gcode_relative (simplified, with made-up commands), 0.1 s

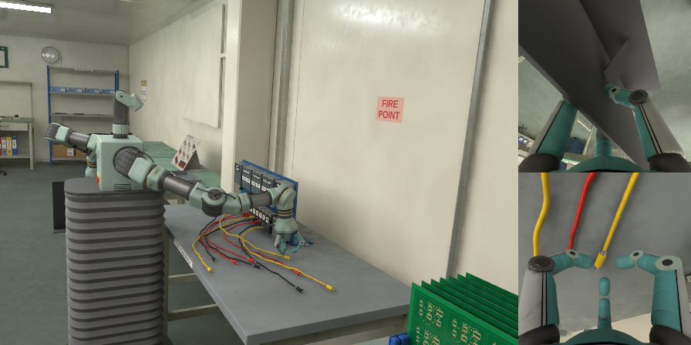R 621 -483 26, 10 -7 -99, 92 37 7, 35, tips 0 -26 133, 22 13 132, -22 13 132. L -64 678 51, -2 25 -97, 3 -97 -25, 0, tips 0 7 146, 5 -6 146, -4 -6 145. Base. Camera -171 -1944 650, 40 90 -18, 92 -39 6

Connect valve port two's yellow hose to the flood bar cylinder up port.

T1 G91 G1 X-7.5 Y2.9 Z14.8 A-0.6 B0.5 C0.0 S35.4
T2 G91 G1 X0.0 Y0.0 Z0.0 A0.0 B0.0 C0.0 S57.5
